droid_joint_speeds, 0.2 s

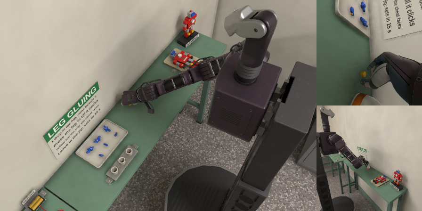R joints 30 23 -60 90 -1 -61 18, 520 -63 20, 28 -38 -88, 81 59 0, 17, tips 13 18 104, 13 60 106, 6 37 62, -9 34 55, -18 33 50. Torso joints 732. Base. Camera -13 645 1228, 27 -51 -81, -88 -47 0

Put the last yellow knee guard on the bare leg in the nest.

[-0.03, -0.03, -0.01, -0.09, -0.05, 0.08, 0.02, 0.84, -0.001, 0.005, 0.000, 0.000, 0.003, 0.000, -0.005, 0.000, 0.001, 0.005, 0.000, 0.000, 0.000, 0.000, 0.000, 0.000, 0.000, 0.000, 0.00]
